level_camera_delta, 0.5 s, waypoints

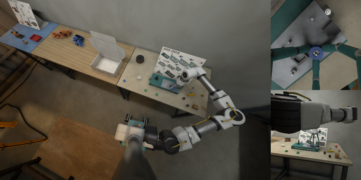R 398 896 360, -1 100 -1, -8 -1 -100, 25, tips 0 -19 199, 17 10 199, -16 9 199. Base. Camera 955, -1 93 36, 100 1 0

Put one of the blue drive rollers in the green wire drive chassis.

R500502500500500500502t500499500i501500500m500500500 B500500500
